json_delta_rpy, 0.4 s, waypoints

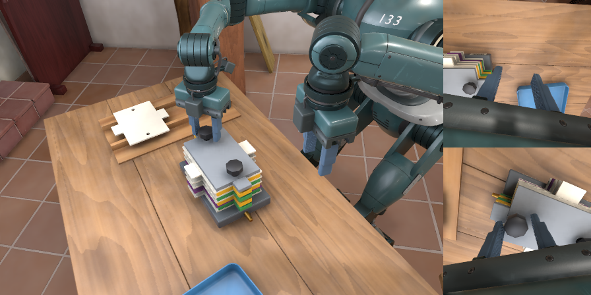R 555 -19 129, 1 -1 -100, -54 84 -1, 45. L 467 245 223, 0 0 -100, 23 97 0, 49. Base. Camera 801 568 671, -32 -66 -68, -87 48 -7

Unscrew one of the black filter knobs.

{"right": {"position": {"x": 0.8, "y": -0.3, "z": -0.1}, "rotation": {"roll": -0.1, "pitch": -0.5, "yaw": -30.9}}}
